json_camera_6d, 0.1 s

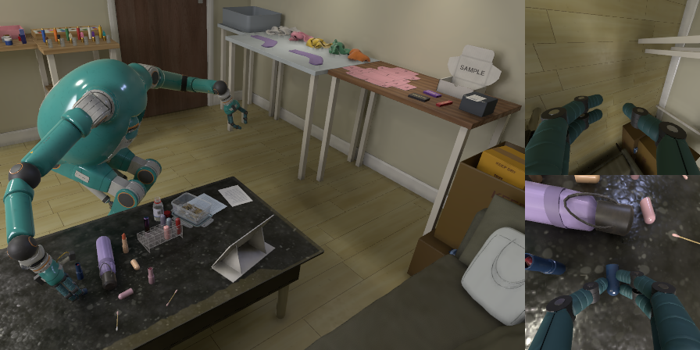R -592 369 1258, 36 70 62, 58 35 -74, 12, tips 0 -15 145, 12 13 146, -12 16 147. L -112 -275 2125, 43 70 56, 77 -61 17, 27, tips 0 23 145, 12 -21 146, -12 -21 146. Base. Camera 1438, 6 -86 -51
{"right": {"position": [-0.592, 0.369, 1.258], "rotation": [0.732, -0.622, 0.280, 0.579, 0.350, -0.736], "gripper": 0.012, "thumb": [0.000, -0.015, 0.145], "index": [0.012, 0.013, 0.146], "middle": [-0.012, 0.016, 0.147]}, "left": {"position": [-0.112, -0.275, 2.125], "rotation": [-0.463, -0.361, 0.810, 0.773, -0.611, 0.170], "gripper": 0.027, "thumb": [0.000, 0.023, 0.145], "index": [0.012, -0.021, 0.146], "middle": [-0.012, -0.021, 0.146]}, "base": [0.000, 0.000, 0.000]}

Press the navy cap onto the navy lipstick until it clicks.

{"right": {"position": [-0.591, 0.341, 1.247], "rotation": [0.693, -0.620, 0.369, 0.631, 0.275, -0.725], "gripper": 0.000, "thumb": [0.000, -0.010, 0.144], "index": [0.012, 0.011, 0.145], "middle": [-0.012, 0.011, 0.145]}, "left": {"position": [-0.112, -0.275, 2.125], "rotation": [-0.463, -0.361, 0.810, 0.774, -0.611, 0.170], "gripper": 0.028, "thumb": [0.000, 0.024, 0.145], "index": [0.012, -0.022, 0.146], "middle": [-0.012, -0.022, 0.146]}, "base": [0.000, 0.000, 0.000]}
